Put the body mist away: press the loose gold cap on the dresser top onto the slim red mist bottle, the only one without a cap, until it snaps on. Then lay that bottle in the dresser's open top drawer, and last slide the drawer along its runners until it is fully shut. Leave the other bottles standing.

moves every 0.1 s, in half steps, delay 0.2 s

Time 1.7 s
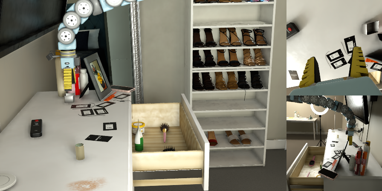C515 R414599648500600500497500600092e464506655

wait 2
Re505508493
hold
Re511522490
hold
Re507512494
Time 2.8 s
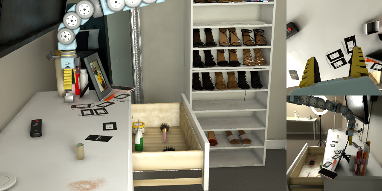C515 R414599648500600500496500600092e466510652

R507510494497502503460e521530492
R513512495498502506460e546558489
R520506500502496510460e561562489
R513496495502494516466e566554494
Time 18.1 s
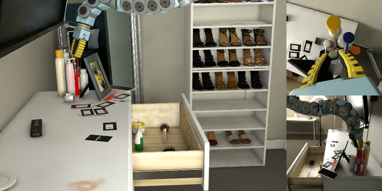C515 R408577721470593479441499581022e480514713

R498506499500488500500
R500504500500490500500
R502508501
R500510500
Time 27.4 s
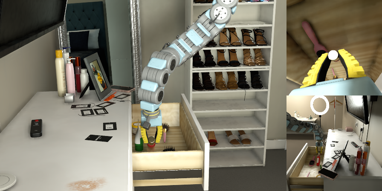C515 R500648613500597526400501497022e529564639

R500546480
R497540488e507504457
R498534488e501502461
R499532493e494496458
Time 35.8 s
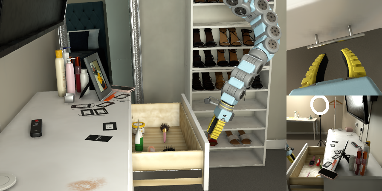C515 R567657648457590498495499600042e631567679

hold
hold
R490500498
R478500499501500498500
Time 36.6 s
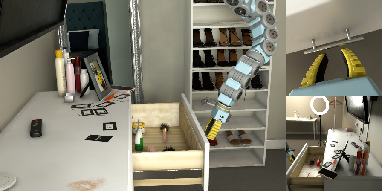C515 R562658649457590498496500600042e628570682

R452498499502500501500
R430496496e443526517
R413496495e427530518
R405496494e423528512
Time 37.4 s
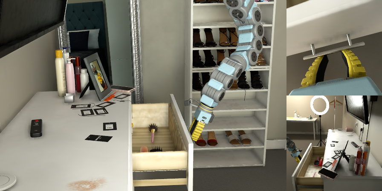C515 R543659649459591499497499600041e607578687

R400490494
R400490494
R398488493e419504496
R398488495e419500496
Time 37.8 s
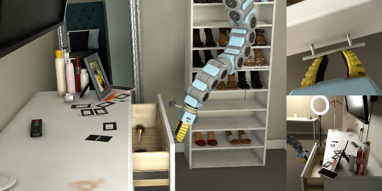C515 R527659649459591499497499600042e592581686

R400486494
R398486493
R403486493
R411484494
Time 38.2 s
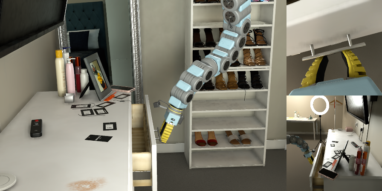C515 R510660648460591499497499600042e576582684

R425484496
R441484496
R454484495
hold
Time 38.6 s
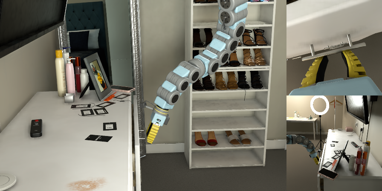C515 R495660648460591499497499600042e564582681

hold
hold
R473484497
hold
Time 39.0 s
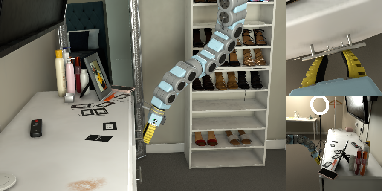C515 R493660647459591499497499600042e562582680

R471484496
R469484495
R467484497
hold
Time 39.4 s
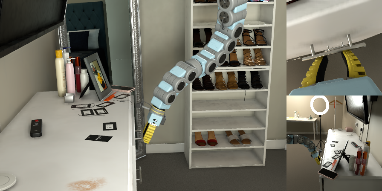C515 R493660647459591499497499600042e561582680

R471484496
R471484496
R468484497
R468484497
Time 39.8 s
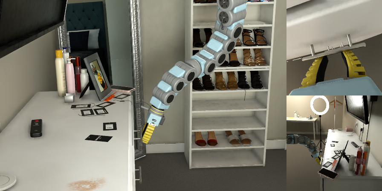C515 R492660647459591499497499600042e561582680

R469484495
R469484495
R469484495
R469484495
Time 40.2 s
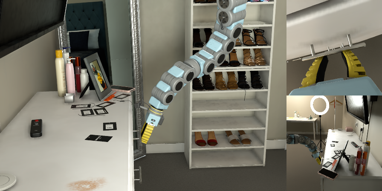C515 R490660647459591499497499600042e560582680

R471484496
R469484495
R468484497
R467484497
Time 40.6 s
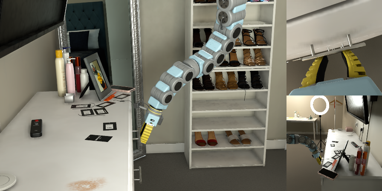C515 R490660647459591499497499600042e559582680

R465484496
R487496501499500502500
hold
R487496501500500500500
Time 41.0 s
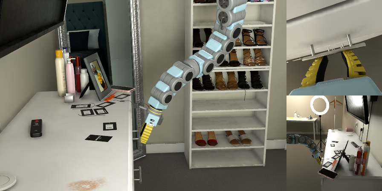C515 R490660647459591499497499600042e559582680

hold
hold
hold
R500492500500500500540
R517488501500500500540
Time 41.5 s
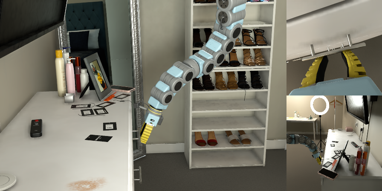C515 R490660647459591499497500600042e559582680

R539486501500500500540
R557488505500500500536
R558484501
R558486503
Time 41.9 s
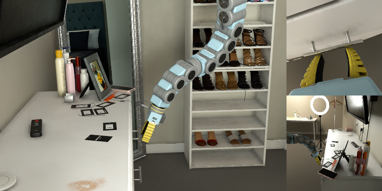C515 R492658647459591499497500600064e564582681

R548490501
R530494500e525496508
R517498501e510498507
Re503500503
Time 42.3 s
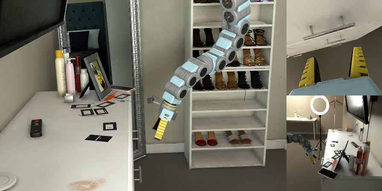C515 R506655648459591499497500600092e575581684

hold
hold
hold
hold
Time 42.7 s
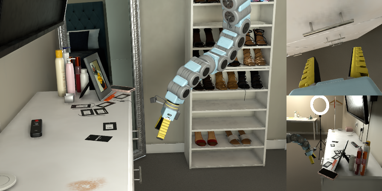C515 R508654648459591499497500600092e576581685

hold
hold
hold
hold
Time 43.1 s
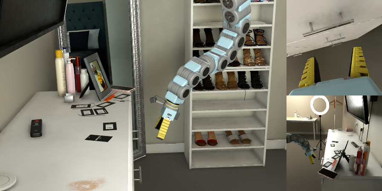C515 R508654648459591499497500600092e576581685

hold
hold
hold
hold
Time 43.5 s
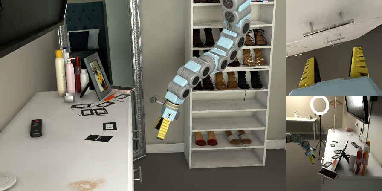C515 R508654648459591499497500600092e576581685

done
